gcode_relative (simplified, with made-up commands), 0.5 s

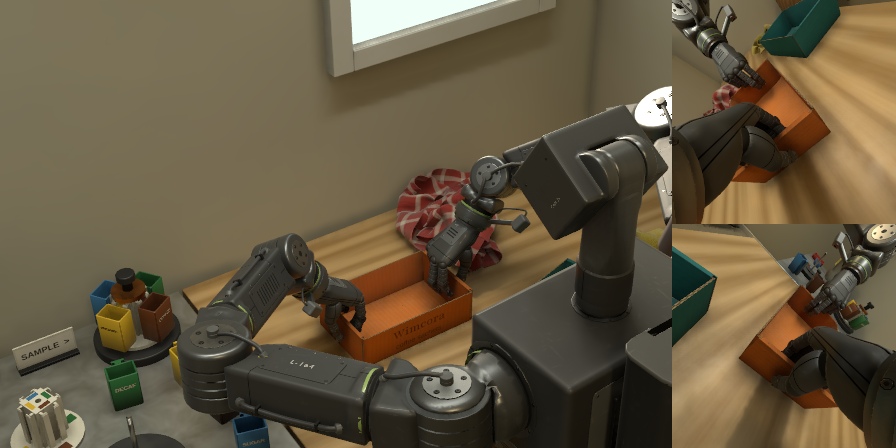R 504 -140 36, 0 -1 -100, 4 100 -1, 7, tips 12 29 104, 20 48 104, 6 48 104, -8 37 45, -18 36 42. L 516 67 36, 1 2 -100, 5 100 2, 7, tips 13 -29 104, 19 -49 104, 5 -48 104, -9 -36 46, -19 -35 43. Base. Camera -640 782 1186, 70 -43 -57, -55 -83 -5

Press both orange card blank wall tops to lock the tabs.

T1 G91 G1 X-0.8 Y0.0 Z25.5 A0.0 B0.0 C0.0 S22.1
T1 M100 (thumb) 0.8 -7.6 0.1
T1 M100 (index) 0.2 10.3 1.3
T1 M100 (middle) -0.1 10.4 1.5
T1 M100 (ring) -0.8 -1.6 4.7
T1 M100 (little) -0.4 -1.4 3.7
T2 G91 G1 X-0.9 Y0.3 Z25.8 A0.0 B0.0 C0.0 S22.7
T2 M100 (thumb) -0.2 8.7 0.0
T2 M100 (index) 1.1 -9.9 1.2
T2 M100 (middle) 0.2 -10.1 1.3
T2 M100 (ring) 0.2 2.1 6.8
T2 M100 (little) 0.4 2.0 4.1
